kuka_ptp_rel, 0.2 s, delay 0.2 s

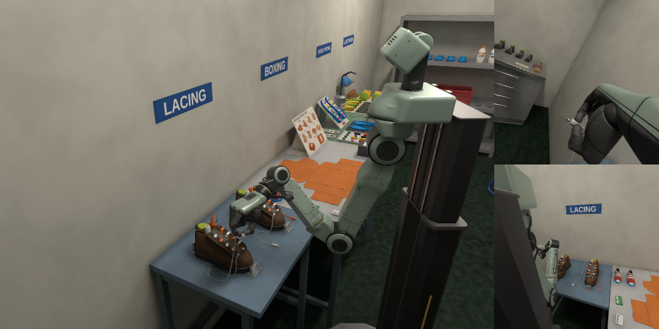R joints 13 10 131 45 -94 -21, 559 75 255, 23 33 -91, 78 50 38, 0, tips 22 44 128, 25 67 130, 8 54 76, -14 51 67. Torso joints 654. Base. Camera 508 1066 1002, 2 -90 -43, -100 -2 -1

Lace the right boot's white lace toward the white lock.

PTP_REL {A1 1.88, A2 2.99, A3 2.61, A4 6.67, A5 -0.81, A6 4.95}
